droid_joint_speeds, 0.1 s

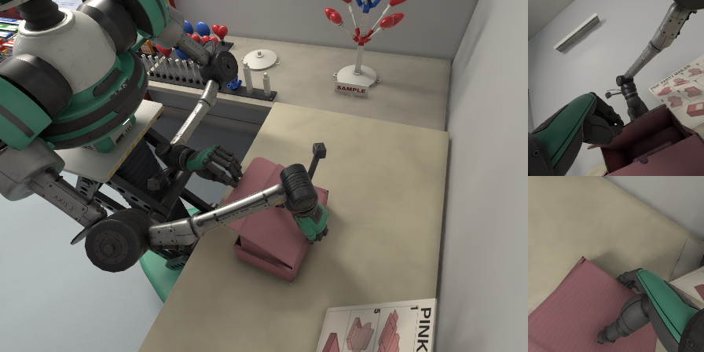R joints 55 15 -49 68 53 -91 44, 517 -43 102, -58 22 -79, 81 0 -59, 96, tips 15 -9 124, 21 107 124, 4 108 125, -13 106 121, -28 102 104. L joints 32 29 -99 116 -77 -90 99, 351 -30 161, 89 -14 -43, -43 2 -90, 0, tips 14 -44 123, 21 -52 126, 4 -48 122, -12 -51 122, -28 -53 109. Torso joints 309. Base. Camera 642 -407 773, -29 54 -79, 93 34 -11

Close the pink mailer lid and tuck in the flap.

[0.00, 0.01, 0.00, 0.01, 0.00, 0.00, 0.00, 0.09, 0.000, 0.000, 0.000, 0.000, 0.000, 0.000, 0.000, -0.009, 0.000, 0.000, 0.000, 0.000, 0.000, 0.000, 0.000, 0.01, -0.03, 0.02, -0.06, 0.02, 0.02, 0.03, 1.00, -0.002, 0.011, 0.013, 0.000, 0.000, 0.000, 0.000, 0.000, 0.000, 0.000, 0.039, 0.000, -0.001, 0.040, 0.000, 0.000, 0.000, 0.000, 0.00]
